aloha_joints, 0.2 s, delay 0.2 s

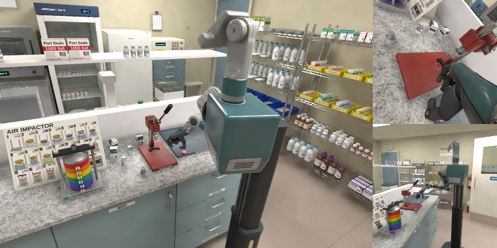R joints -47 3 60 129 49 -64 -12, 156 -455 97, 1 1 -100, 87 -48 0, 24, tips 17 20 106, 16 74 108, 6 43 74, -10 40 66, -21 39 59. Torso joints 891. Base. Camera 302 597 789, -17 -88 -45, -99 16 5
[-0.812, 0.061, 1.040, 2.250, 0.853, -1.112, -0.207, 0.25, 0.017, 0.020, 0.106, 0.016, 0.074, 0.108, 0.006, 0.043, 0.074, -0.010, 0.040, 0.066, -0.021, 0.039, 0.059, 0.891, 0.000, 0.000, 0.000]

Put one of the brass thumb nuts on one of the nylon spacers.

[-0.877, 0.070, 1.242, 2.038, 0.996, -1.048, -0.254, 0.25, 0.016, 0.019, 0.106, 0.016, 0.074, 0.108, 0.006, 0.043, 0.073, -0.010, 0.040, 0.066, -0.021, 0.039, 0.059, 0.890, 0.000, 0.000, 0.000]
